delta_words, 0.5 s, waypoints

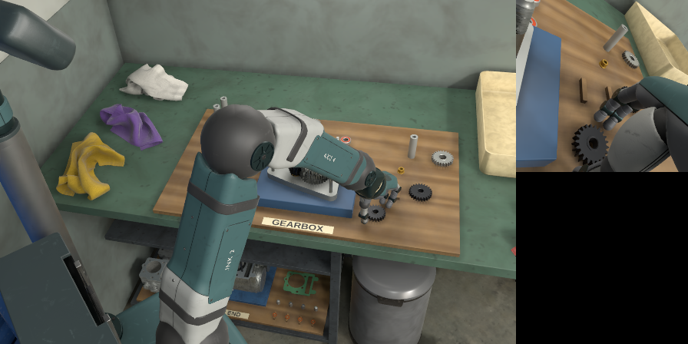R 198 899 851, -3 100 2, 74 0 67, 57, tips 16 10 125, 24 82 125, 6 83 126. Base. Camera 930, -5 67 74, 100 7 0

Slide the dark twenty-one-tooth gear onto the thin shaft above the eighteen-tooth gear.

R down 6 tipaway 0 close 15t499507500i500491500m500493500 B500500500
